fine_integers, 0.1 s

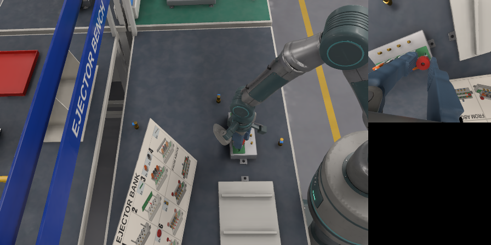R 456 -81 108, 0 0 -100, 45 89 0, 28. Base. Camera 469 581 1227, 15 -54 -83, -98 -18 -6
45608,-8128,10839,7342,30531,54,2846,0,0,0

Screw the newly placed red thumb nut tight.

46123,-8653,10871,14463,27875,123,1754,2,8,1
